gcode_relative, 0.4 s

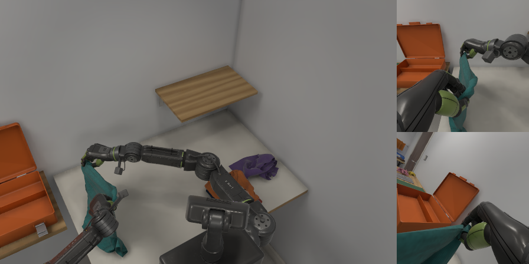R 660 179 267, 33 49 -81, 56 58 59, 0, tips 15 42 122, 16 57 124, 7 45 62, -10 43 56, -22 42 51. L 409 165 295, 26 -51 -82, -94 -34 -9, 0, tips 17 -43 122, 21 -60 125, 4 -57 125, -12 -53 122, -27 -54 109. Base. Camera -382 363 1429, 59 -41 -70, -54 -84 5

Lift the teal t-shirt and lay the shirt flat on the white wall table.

T1 G91 G1 X0.5 Y-42.4 Z-34.4 A-3.1 B2.8 C1.2 S0.0
T2 G91 G1 X-0.6 Y-44.7 Z-37.1 A1.5 B1.2 C1.5 S0.3
